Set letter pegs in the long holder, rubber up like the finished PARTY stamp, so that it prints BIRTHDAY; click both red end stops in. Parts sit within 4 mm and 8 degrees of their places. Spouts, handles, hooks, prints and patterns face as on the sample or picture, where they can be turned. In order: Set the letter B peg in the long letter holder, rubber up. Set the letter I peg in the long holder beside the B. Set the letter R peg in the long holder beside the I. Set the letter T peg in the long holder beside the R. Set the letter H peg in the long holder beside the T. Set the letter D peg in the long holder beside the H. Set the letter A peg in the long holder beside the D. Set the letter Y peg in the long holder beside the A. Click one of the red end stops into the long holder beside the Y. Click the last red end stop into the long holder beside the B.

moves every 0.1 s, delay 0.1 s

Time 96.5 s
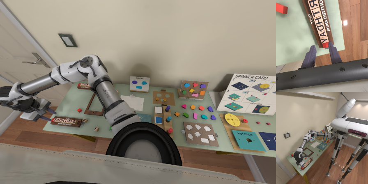C555 R366638301500600500480500402033e452563324 E507554

R547499524500529500500
R546503523500528500500
R543506521500525499500
R533509516500518499500
R521512510500509500500
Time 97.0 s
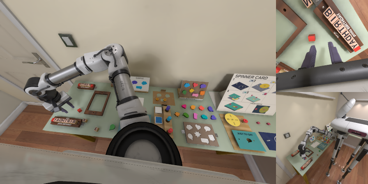C555 R389637312500600500437500423033e475558333 E507554

R510511505500503500500
R504506502
hold
hold
hold
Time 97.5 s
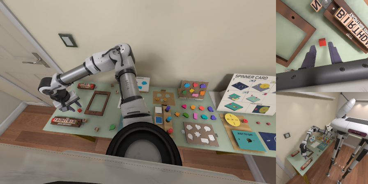C555 R395641315500600500430500428033e481559335 E507554

hold
R500503500500502500500
R500508500500503500500
R499515500
R499518500
R500516500
R500510500500500500467
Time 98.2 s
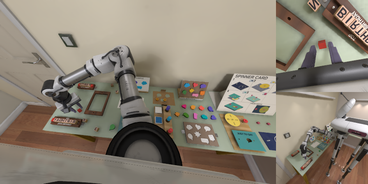C555 R395646315500600500429500430033e480561335 E507554

R500505500
R500503500
hold
hold
hold
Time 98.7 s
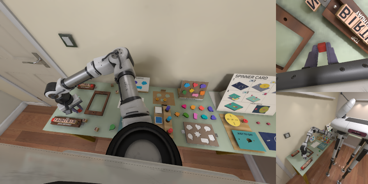C555 R395649315500600500429500430020e479563335 E507554

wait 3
R500494500
R500486499
R501476498500497500500
R502470495499492500500
R505471485499483500500
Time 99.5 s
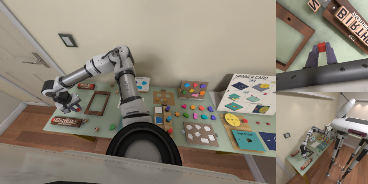C555 R395644315500600500430500429020e480560335 E507554

R508477475500474500500
R511487467500469500500
R512495465500469499500
R511504467500472499500
R509511472500477500500
